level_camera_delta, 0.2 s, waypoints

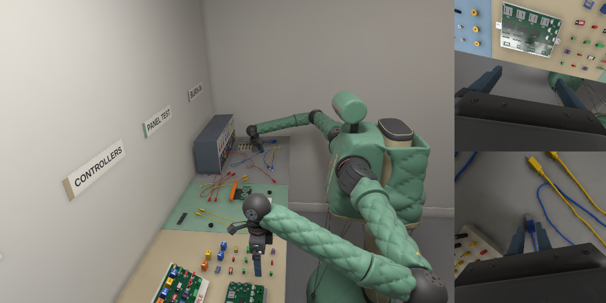R 181 958 2164, 32 90 28, 66 -1 -75, 24. L 39 731 747, 0 100 0, 20 0 98, 110. Base. Camera 987, -4 40 91, 100 10 0

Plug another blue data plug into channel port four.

R501509500500500500500 L500500500
